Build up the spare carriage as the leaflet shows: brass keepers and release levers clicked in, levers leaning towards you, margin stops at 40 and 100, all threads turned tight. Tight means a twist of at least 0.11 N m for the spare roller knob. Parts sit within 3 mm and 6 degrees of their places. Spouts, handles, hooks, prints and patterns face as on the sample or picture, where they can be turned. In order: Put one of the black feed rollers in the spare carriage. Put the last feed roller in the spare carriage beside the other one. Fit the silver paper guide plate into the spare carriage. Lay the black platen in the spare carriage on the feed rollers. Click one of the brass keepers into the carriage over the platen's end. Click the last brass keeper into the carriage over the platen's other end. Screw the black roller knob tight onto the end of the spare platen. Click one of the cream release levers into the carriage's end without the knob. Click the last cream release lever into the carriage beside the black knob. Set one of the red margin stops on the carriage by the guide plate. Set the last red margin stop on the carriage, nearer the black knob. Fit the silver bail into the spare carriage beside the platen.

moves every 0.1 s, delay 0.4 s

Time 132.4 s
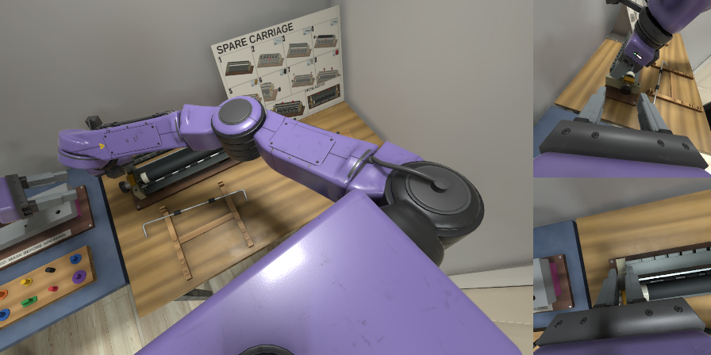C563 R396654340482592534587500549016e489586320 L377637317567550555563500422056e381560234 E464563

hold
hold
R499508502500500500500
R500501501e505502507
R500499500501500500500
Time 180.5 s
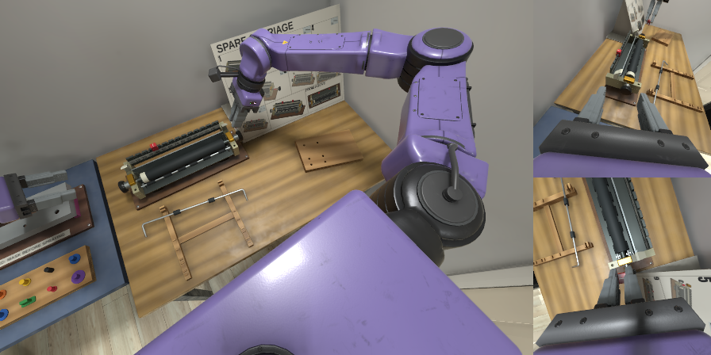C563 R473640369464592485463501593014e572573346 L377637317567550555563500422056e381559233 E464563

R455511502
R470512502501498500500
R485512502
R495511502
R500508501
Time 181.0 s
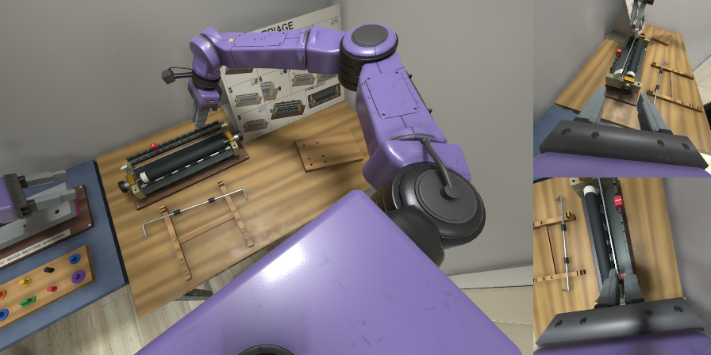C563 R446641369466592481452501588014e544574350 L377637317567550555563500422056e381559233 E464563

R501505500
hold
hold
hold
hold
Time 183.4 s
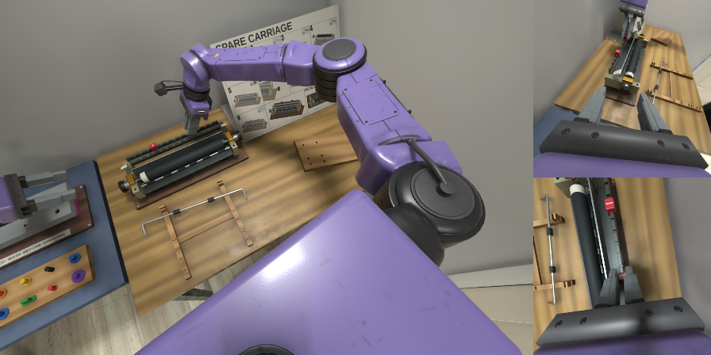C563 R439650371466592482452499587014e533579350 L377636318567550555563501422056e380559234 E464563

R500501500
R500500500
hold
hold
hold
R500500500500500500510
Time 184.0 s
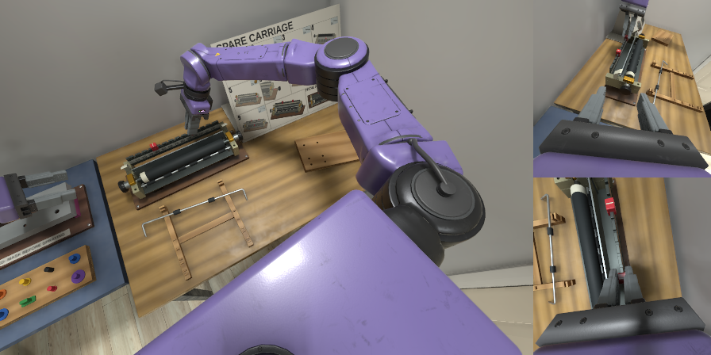C563 R440650370466592481451500587014e535579349 L377637317567550555563500422056e381559233 E464563

hold
hold
hold
hold
hold
R500491499
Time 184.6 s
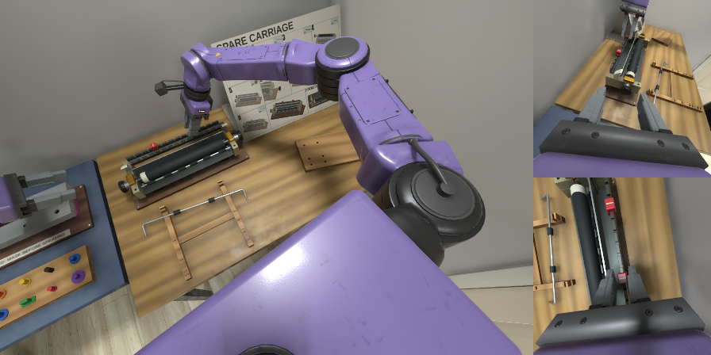C563 R441650370466592481451500587024e535579349 L377636317567550555563500422056e381559233 E464563

R499484495499500500496
R495478479498500498500
R491480460496501495500
R489485443494502491500
R491493434491503488500
R497505431489504486500
R504516432488504485500
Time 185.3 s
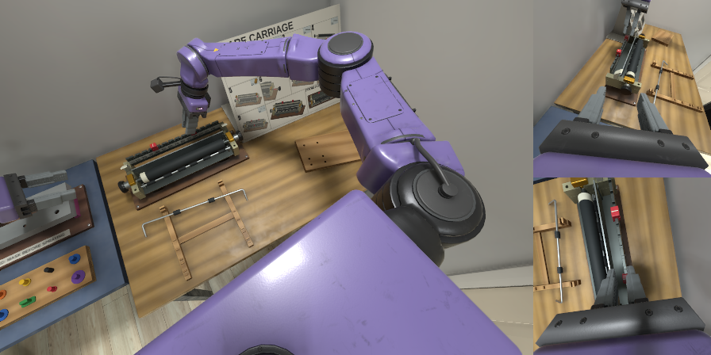C563 R440645366467592480452501587020e535577349 L377637317567550555563500422056e381559233 E464563

R510527435488504486500
R513535440488504486500
R515541448489503488500
R513542457490503490500
R510537470494502493500
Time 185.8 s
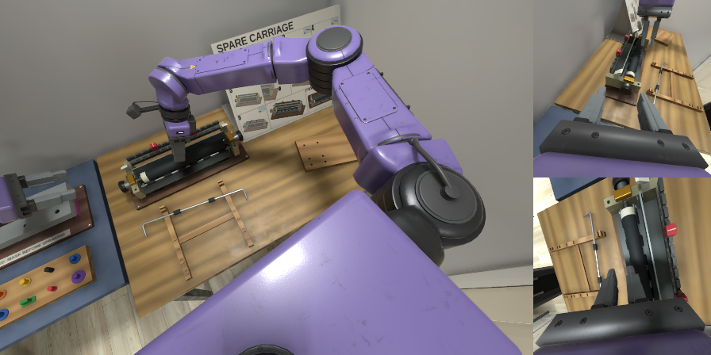C563 R438646340482593469458521588020e530574349 L377637317567550555563500422056e381559233 E464563

R506528482
R504516492499500499500
hold
R501502499
hold
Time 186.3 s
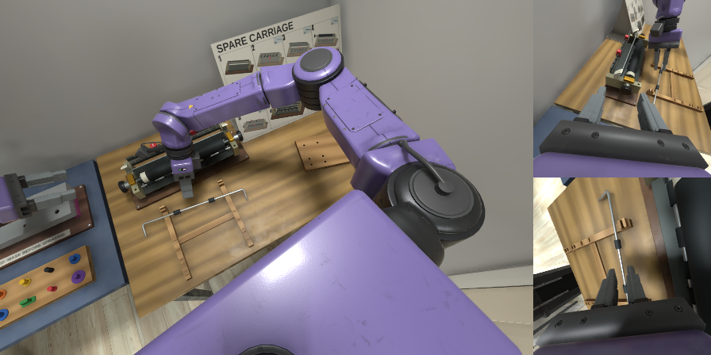C563 R443662320494590457466539586020e525582347 L377637317567550555563500422056e381559233 E464563

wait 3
R500505498
R501511496
R503519493
R504522491
R504521491
R502516493
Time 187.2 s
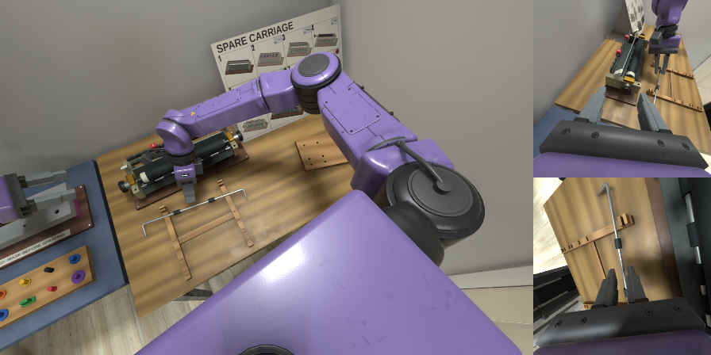C563 R443665319495590457466539586020e524584346 L377637317567550555563500422056e381559233 E464563

hold
R501504498
hold
hold
hold
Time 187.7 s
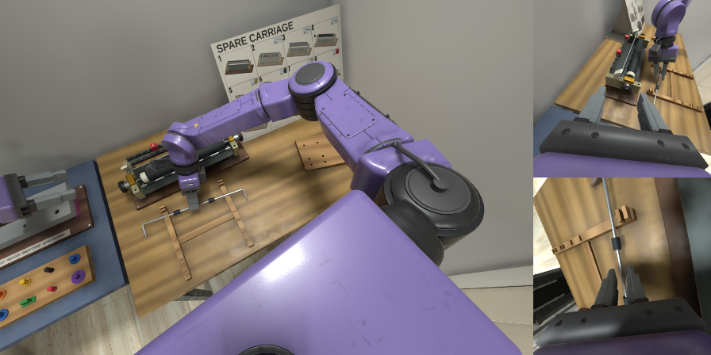C563 R444672316495590457466539586020e524588345 L377637317567550555563500422056e381559233 E464563

R500500500500500500480
hold
hold
hold
hold
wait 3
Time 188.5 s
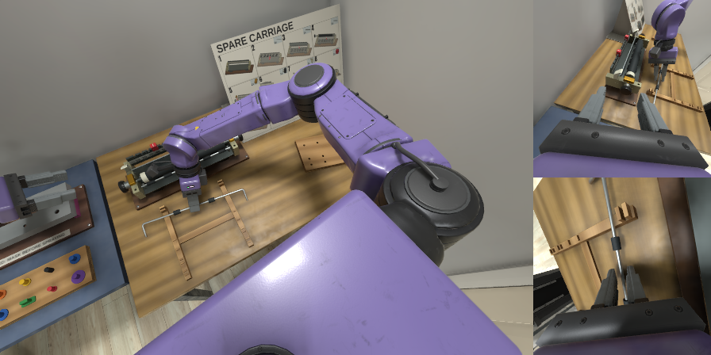C563 R445674315495590457466539586020e524589345 L377637317567550555563500422056e381559233 E464563

R500499500
R500493500
R500486501
R500481500
R500482500
R500487500
R500493500
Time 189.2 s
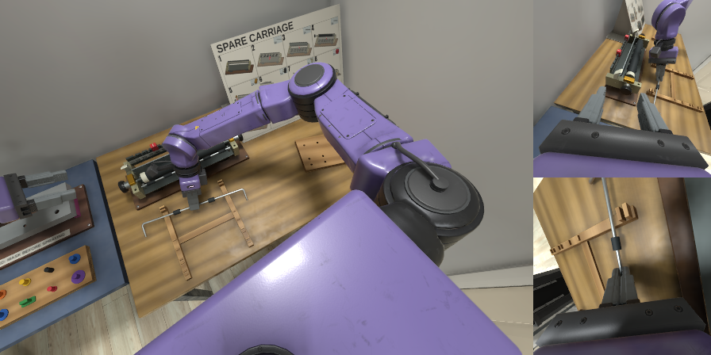C563 R445673315495590457466539586005e524589345 L377637317567550555563500422056e381559233 E464563

hold
hold
R501491500502500501500
R501482501505500502500
R501472502510499504500
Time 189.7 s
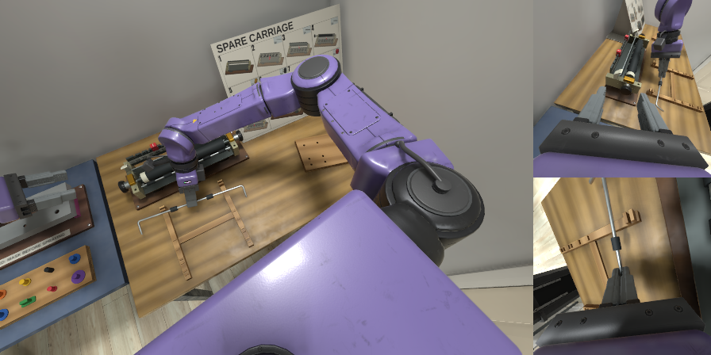C563 R445667316495590457466539586005e525586346 L377637317567550555563500422056e381559233 E464563

R502468503515498506500
R503465504519497508500e514470506
R503464506521497509500
R503463507522497509500
R503464510522497509500
R502464513521497509500
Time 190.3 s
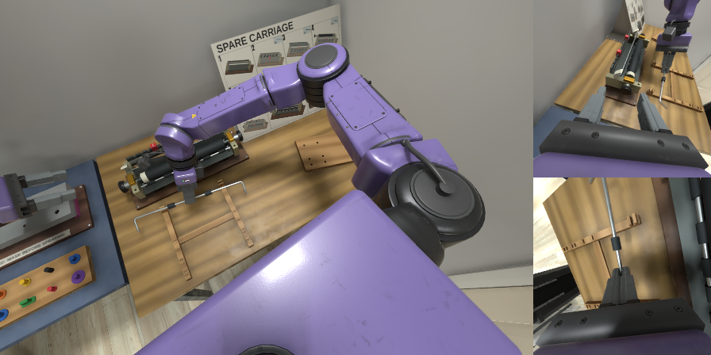C563 R445660316491594466464529589005e527579348 L377637317567550555563500422056e381559233 E464563

R501465516521497510500
R499467521521497510500
R496470526521497510500
R492477532521497510500
R489486535521497510500
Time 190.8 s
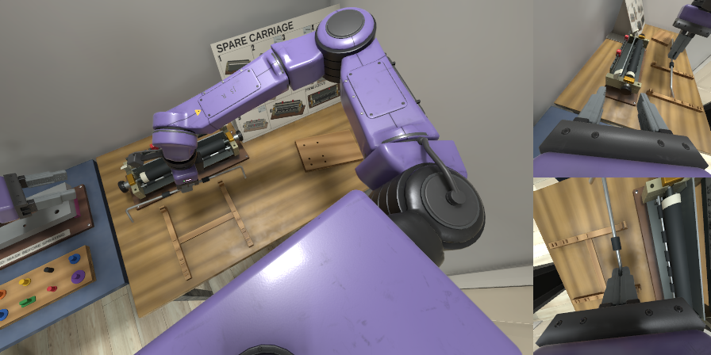C563 R446645320479598495459496591005e533566349 L377636317567550555563500422056e381559233 E464563

R487498536522497511500
R487509534521498511500
R489518527520498511500
R492524519518498510500
R495525511514498508500
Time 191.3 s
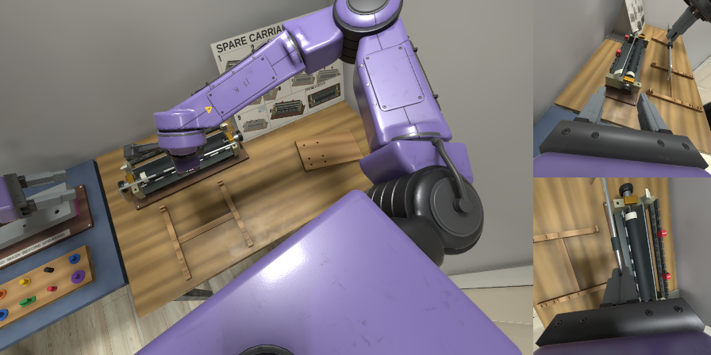C563 R444634331465591523458463583005e537557348 L377636317567550555563500422056e381559233 E464563

R497524505509498505500
R499520501
R500516500
R501510500
hold
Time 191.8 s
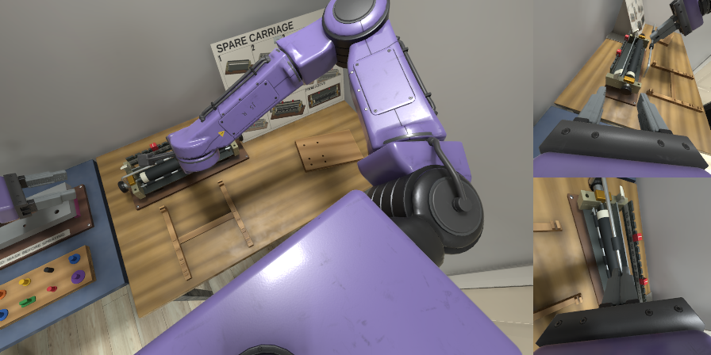C563 R440640342452576545463436568005e534560348 L377636317567550555563500422056e381559233 E464563

hold
hold
hold
hold
hold
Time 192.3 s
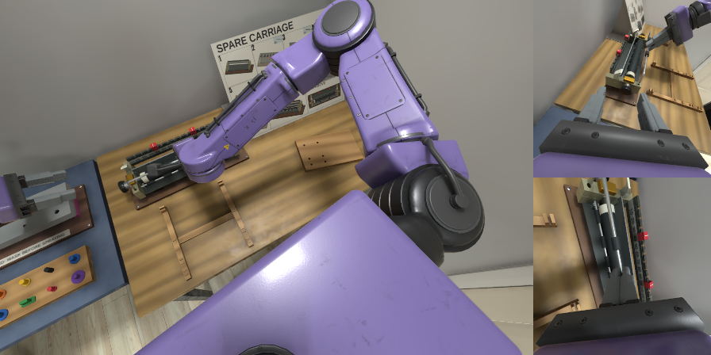C563 R440646342450573547463433565005e532563348 L377636317567550555563500422056e381559233 E464563

R499501500
R499503501
R500505501
R501505501
R501504499
R501502498
R500501498
R499502499
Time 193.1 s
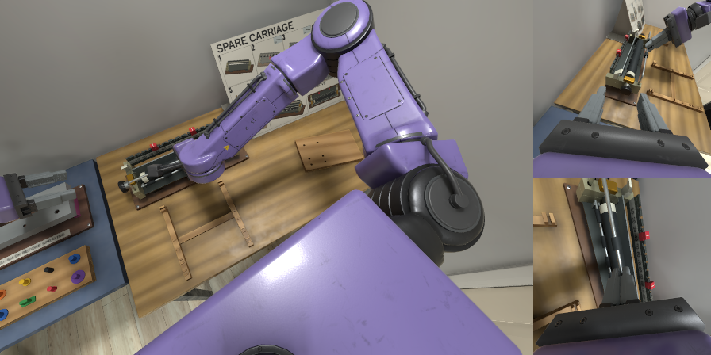C563 R439648342450573547463433565005e532564348 L377636317567550555563500422056e381559233 E464563

R499502500
R500503501
hold
hold
hold
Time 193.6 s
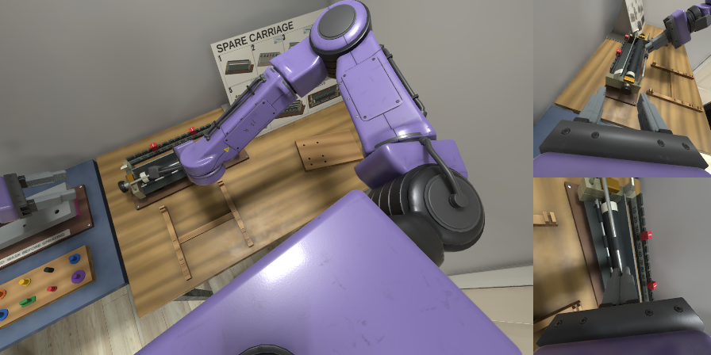C563 R439649342450573547463433565005e531565348 L377636317567550555563500422056e381559233 E464563

R500504500e501506501
R500507500
R500509500
R500509500
hold
hold
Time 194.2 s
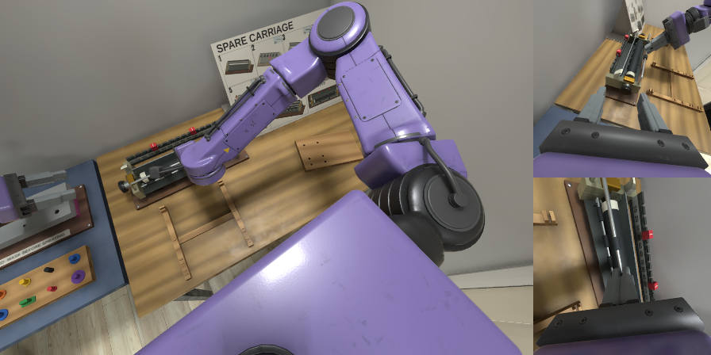C563 R439650342450573547463433565005e531565348 L377636317567550555563500422056e381559233 E464563

hold
R500502500500500500515
hold
hold
hold
